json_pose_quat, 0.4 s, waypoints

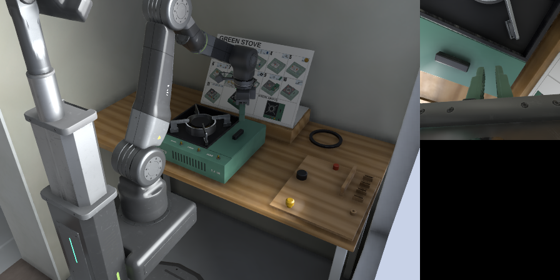R 513 -101 136, -1 0 -100, 89 46 0, 16. Base. Camera -581 -654 829, 71 45 -55, 53 -85 -1
{"arm": {"position": [0.513, -0.101, 0.136], "rotation": [0.003, -0.521, -0.853, 0.000], "gripper": 0.016}, "base": [0.000, 0.000, 0.000]}

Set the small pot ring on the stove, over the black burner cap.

{"arm": {"position": [0.587, -0.228, 0.115], "rotation": [0.001, -0.592, -0.806, 0.001]}}
